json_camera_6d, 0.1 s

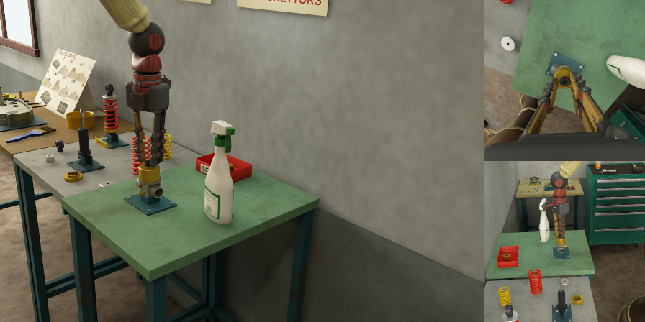R -227 -14 1138, -5 93 36, 94 16 -29, 28. Camera 539, 5 -93 -36
{"arm": {"position": [-0.227, -0.014, 1.138], "rotation": [0.327, -0.323, 0.888, 0.944, 0.162, -0.288], "gripper": 0.028}}

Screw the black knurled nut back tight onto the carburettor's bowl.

{"arm": {"position": [-0.227, -0.014, 1.137], "rotation": [-0.146, -0.368, 0.918, 0.988, -0.005, 0.155], "gripper": 0.028}}
